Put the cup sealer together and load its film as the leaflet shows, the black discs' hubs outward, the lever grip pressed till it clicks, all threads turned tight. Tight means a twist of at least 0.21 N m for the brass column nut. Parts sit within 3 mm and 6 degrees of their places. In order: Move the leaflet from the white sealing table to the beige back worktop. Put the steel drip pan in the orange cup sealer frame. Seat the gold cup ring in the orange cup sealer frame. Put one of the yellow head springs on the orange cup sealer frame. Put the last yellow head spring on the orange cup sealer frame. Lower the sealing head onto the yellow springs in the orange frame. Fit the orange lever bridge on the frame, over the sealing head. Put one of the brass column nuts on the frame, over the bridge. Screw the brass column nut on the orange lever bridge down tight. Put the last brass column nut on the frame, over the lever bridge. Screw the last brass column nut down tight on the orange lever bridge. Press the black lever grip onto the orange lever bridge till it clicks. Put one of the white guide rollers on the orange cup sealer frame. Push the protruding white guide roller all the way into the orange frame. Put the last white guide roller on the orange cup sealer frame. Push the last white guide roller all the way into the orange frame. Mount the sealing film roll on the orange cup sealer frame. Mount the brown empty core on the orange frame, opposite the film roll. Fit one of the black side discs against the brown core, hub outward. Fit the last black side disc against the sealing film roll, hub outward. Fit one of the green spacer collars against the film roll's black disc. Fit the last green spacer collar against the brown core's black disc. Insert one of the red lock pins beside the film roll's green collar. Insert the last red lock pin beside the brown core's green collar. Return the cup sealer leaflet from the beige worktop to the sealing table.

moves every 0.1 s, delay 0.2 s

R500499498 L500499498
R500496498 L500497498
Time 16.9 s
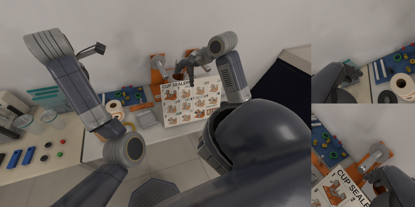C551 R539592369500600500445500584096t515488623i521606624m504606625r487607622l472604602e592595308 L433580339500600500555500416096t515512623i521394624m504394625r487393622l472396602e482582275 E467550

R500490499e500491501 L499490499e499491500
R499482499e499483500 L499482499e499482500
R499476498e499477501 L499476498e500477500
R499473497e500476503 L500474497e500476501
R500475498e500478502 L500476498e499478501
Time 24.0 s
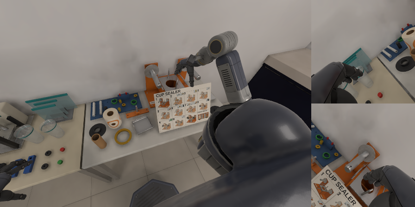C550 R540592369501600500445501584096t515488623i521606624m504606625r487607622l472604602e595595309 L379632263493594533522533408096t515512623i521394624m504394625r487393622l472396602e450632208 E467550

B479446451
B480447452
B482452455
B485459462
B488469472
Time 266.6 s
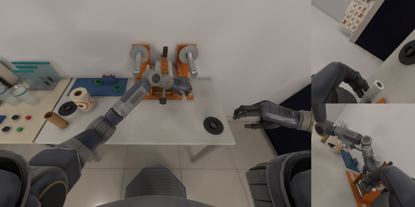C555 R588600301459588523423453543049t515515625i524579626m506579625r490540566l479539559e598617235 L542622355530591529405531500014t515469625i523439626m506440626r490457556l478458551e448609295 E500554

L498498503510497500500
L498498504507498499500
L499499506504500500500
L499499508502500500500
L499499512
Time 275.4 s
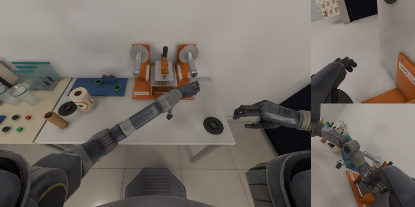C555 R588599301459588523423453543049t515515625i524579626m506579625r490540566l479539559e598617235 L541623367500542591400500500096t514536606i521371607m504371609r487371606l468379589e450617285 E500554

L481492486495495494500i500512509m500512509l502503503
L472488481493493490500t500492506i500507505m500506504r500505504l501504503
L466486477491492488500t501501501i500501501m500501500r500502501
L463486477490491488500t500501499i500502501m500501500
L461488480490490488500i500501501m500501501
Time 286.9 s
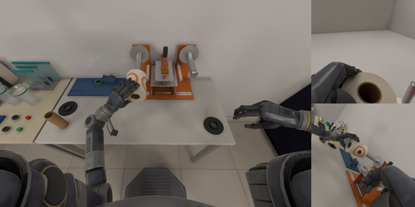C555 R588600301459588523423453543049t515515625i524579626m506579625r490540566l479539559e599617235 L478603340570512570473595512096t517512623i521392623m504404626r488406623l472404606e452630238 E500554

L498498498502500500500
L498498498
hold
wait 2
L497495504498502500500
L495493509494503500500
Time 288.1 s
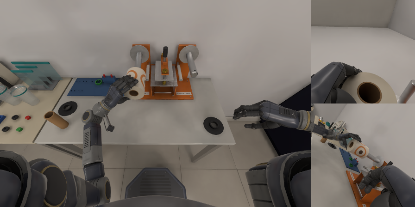C555 R588600301459588523423453543049t515515625i524579626m506579625r490540566l479539559e599617235 L477602345573517566473596505096t517512623i521392623m504404626r488406622l472404606e448631244 E500554

L499498530
L499498535
L500498536
L499497536
L499497535t494462501m501518498
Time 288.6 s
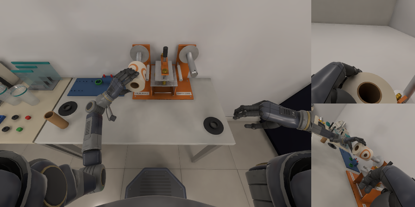C555 R588600301459588523423453543049t515515625i524579626m506579625r490540566l479539559e599617235 L476602359574517566473596505096t517512623i521392623m504404626r488406622l472404606e442629256 E500554

L500497535
L500497535
L499497534
L499497530e495480532
L499497522
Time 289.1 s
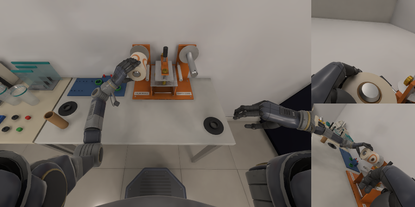C555 R588600301459588523423453543049t515515625i524579626m506579625r490540566l479539559e599617235 L477602380574517566473596506096t517512623i521392623m505404626r488406622l472404606e437621275 E500554

L499498513
L499497505
L499497500
hold
hold
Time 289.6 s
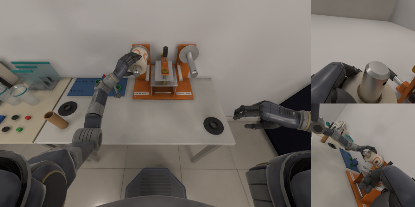C555 R588599301459588523423453543049t515515625i524579626m506579625r490540566l479539559e599617235 L476601391573517566473596505096t518512623i522392623m505404626r488406622l472404606e436614286 E500554

L499499499500500500500t496481503i500515505m501509500r500501500
Lt499500500i500499500m500501500r500501500
L499499498t500501500i500498499m500499500r500498500l500498500
L499498497t500502500i499497499m500498500r500497500l500497499
Lt499502500i499495498m500497500r500496500l500497499
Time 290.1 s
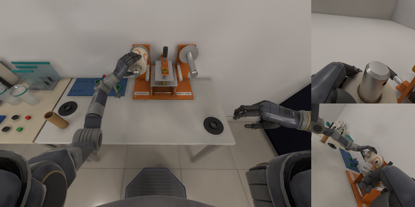C555 R588600301459588523423453543049t515515625i524579626m506579625r490540566l479539559e599617235 L476602391573517566473596505096t519514622i522391623m505402626r488406622l472404606e436614286 E500554

L500500496t499503499i500489494m500490498r500489499l500493496
L500500494t498509494i500488491m499484493r500481494l500486491
L500500491t498508494i500494495m499486494r500483493l501487491
L498500482t497504495i500500499m499492496l500492494
L495499473t499499499i500504503l500496497
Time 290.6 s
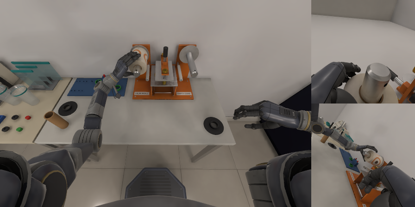C555 R588600301459588523423453543049t515515625i524579626m506579625r490540566l479539559e599617235 L476601389573517566473596506096t516526617i522380616m505389622r488389619l472392600e436616284 E500554

L493499464t500496502m500499499
L493498459t501496502
L494498463t501497501
L495498471
L497499484
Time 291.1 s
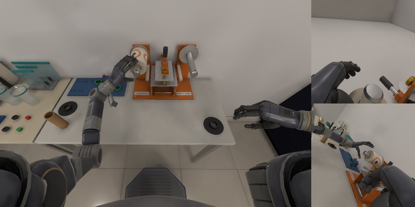C555 R588599301459588523423453543049t515515625i524579626m506579625r490540566l479539559e599617235 L474601372573517566473596505096t515524617i521383618m504384619r488383615l472386595e438625267 E500554

hold
hold
hold
hold
Li500501500
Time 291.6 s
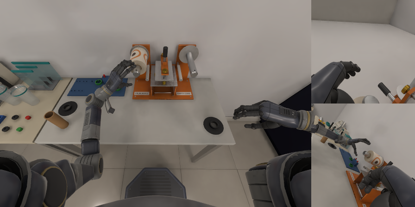C555 R588600302459588523423453543049t515515625i524579626m506579625r490540566l479539559e599617235 L473601367573517566473596505096t515522617i521383618m504383619r488383615l472386595e439626263 E500554

Lt500498502i500503502m500501501r500509503l500502501
Lt501495504i501506504m501505503r499536502l501521511
Lt502491505i502509505m502508505r501570476l504556506
Lt500492504i502508504m502508505r502563457l507569477
Lr502532453l506548454
Lr501507474l503516464
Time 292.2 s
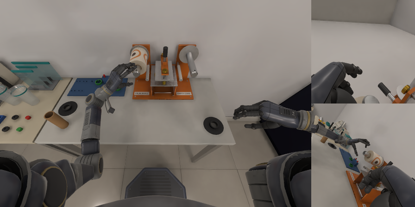C555 R588600301459588523423453543049t515515625i524579626m506579625r490540566l479539559e599617235 L473600367573517566473596505096t516515622i523392623m506391624r489453594l476445599e439626263 E500554

Lm500501500l500501483
Lt500499500r500500498
L493500496498499499500t500491502i500511501m500509500r500500498l500500497
L483501492494498497500t500486502i500515501m500512500e498502489
L471503488490496495500t500486501i500512500m500512500e498504483
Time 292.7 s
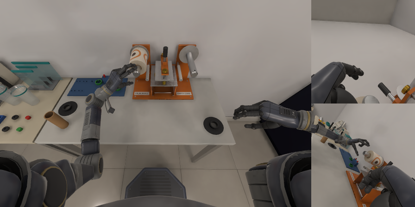C555 R588600301459588523423453543049t515515625i524579626m506579625r490540566l479539559e599617235 L472601366573518566473596504096t515511623i524398625m506396625r490460567l478461560e439627263 E500554

L461504484487495494500m500505500
L456504482485495493500m500505500
L455504482484495492500t500494498i500503500m500502500
L455504482484495492500t500481498i500509501m500508500r500500498l501499498
L455504482484494493500t500502499i500499500m500501500r501500500l501500500
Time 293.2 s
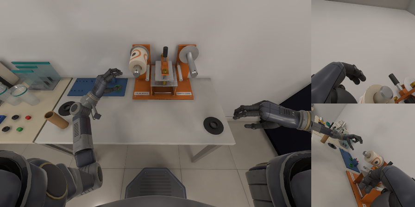C555 R588600301459588523423453543049t515515625i524579626m506579625r490540566l479539559e599617235 L454603359570525567484597481071t515495625i524410625m506408625r490460566l478461560e439629254 E500554

L454504482484494493500t500507500i500497500l500500501
L454504482484495492500m500498500r500500501l500500501
L455504482484495492500
L455504482484494493500
L455504482484495493500
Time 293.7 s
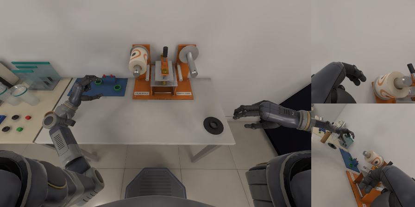C555 R588600302459588523423453543049t515515625i524579626m506579625r490540566l479539559e599617235 L428606350567535565502587451070t515495625i524411625m506410625r490460566l479461560e441630249 E500554

L454504482484495493500
L454504482484494493500
L455505483484494493500e478494501
L455505483484495492500
L454504482484495492500
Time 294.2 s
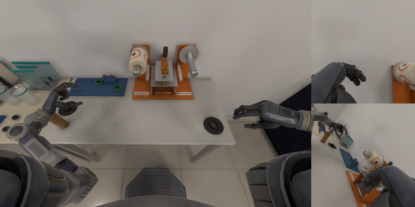C555 R588600302459588523423453543049t515515625i524579626m506579625r490540566l479539559e599617235 L401609339566546560522564427070t515496625i524411625m506410625r490460566l479461559e432628250 E500554

L455504482484494493500
L455504482484494493500
L455504483484495493500
L455504483484495493500
L455505483483494493500
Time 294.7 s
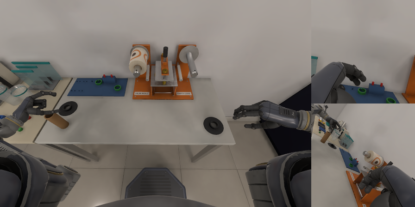C555 R588600302459588523423453543049t515515625i524579626m506579625r490540566l479539559e599617235 L376612329568552551538535414070t515496625i524411625m506410625r490460566l479461559e416621252 E500554

L455505483483494494500e465476495
L462511486485495494500
L474522491487495495500
L490527498491497497500
L503525503
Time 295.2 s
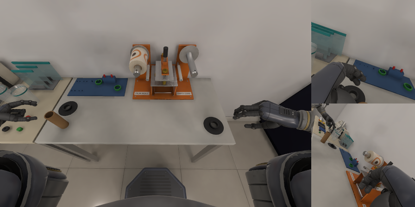C554 R588599302459588523423453543049t515515625i524579626m506579625r490540566l479539559e599617235 L356617321571556543548506413070t515496625i524411625m506410625r490460566l479461559e402611250 E500554

L508517504499499500500
L506507502
hold
hold
L500499499
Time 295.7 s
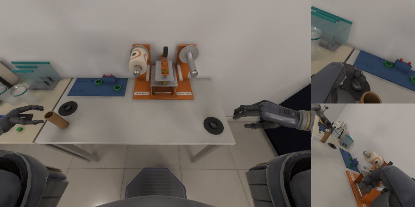C555 R588599302459588523423453543049t515515625i524579626m506579625r490540566l479539559e599617235 L356627322571557541551500414070t515496625i524411625m506410625r490460566l479461559e402612251 E500554

hold
hold
L501499499
L502499499
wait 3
L503506501t500496500i500505500m500505500
L505513503
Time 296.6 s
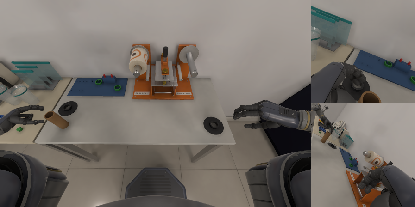C555 R588599302459588523423453543049t515515625i524579626m506579625r490540566l479539559e599617235 L357627322571557541551500414070t515496625i524411625m506410625r490460566l479461559e403612251 E500554

L507517503t500496500i500504500m500505500
L507517503t500497500i500505500m500505500
L507517503t500497500i500505500m500505500
L505514503t500497500i500505500m500505500
L504510502t500496500i500505500m500505500
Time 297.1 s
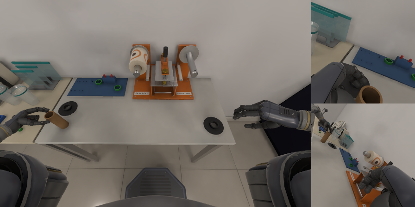C555 R588599302459588523423453543049t515515625i524579626m506579625r490540566l479539559e599617235 L359635324571557541550500414058t515491625i524418625m506418625r490460566l479461559e406615251 E500554

L503506500i500505500m500505500
Lt500496500i500505500m500505500
L500500499t500496500i500505500m500505500
Lt499500500i500505500m501500500
Lt500492499i500503499m500503499r500500499
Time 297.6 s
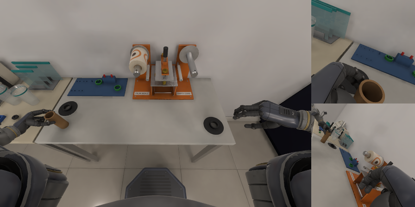C555 R588599302459588523423453543049t515515625i524579626m506579625r490540566l479539559e599617235 L361639325571557541550500414046t515487625i524426626m506425626r490460566l479461559e407615251 E500554

Lt501483498i499506499m500507498r500500497l500500497
Lt502476496i499509498m499510497l501500497
Lt501478496i499510498r500500497
Lt501478495i499513497m500513496r500500497l501499498
L501497499m500513497r500500497l500500498
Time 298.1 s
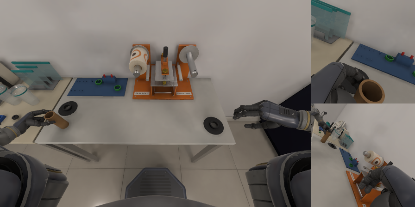C555 R588599302459588523423453543049t515515625i524579626m506579625r490540566l479539559e599617235 L361639325571557541550500414043t516484624i524426625m506426625r490460563l479461557e407615251 E500554

L501487499t501478496r500500497l500500498
L505476500501501501500m500511497r500500497l500500498
L521472500504505504500
L539475501506509508500i499511498r500499498l500499498
L550482502508510510500e528518492
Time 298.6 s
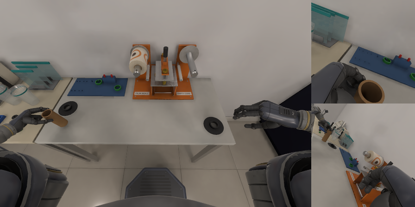C555 R588599302459588523423453543049t515515625i524579626m506579625r490540566l479539559e599617235 L365631325570559540548503412043t515485624i524427625m507427625r490460559l479460553e409617251 E500554

L555488503509511510500
L556491502509512510500t502477496r499499499l500499499
L555491502509512511500
L555491502509512511500
L555491502509512511500r500499499
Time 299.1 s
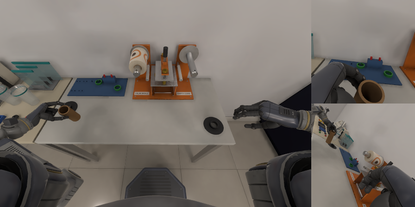C555 R588600302459588523423453543049t515515625i524579626m506579625r490540566l479539559e599617235 L394624327565567536526525407043t515485624i524427625m507427625r490459557l478459552e426626248 E500554

L555491502509512511500
L555491502509512510500
L555491502509512510500
L555491502509512511500
L554491501509511511500
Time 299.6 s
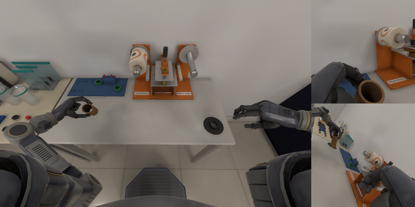C555 R588600302459588523423453543049t515515625i524579626m506579625r490540566l479539559e599617235 L421620329558574534500542409043t515485624i524427625m507427625r490458556l478459551e439630245 E500554

L554492501509511511500
L555492501509512511500t503477496r500499499
L555491501509512510500
L554491502509511510500
L554491502509511511500
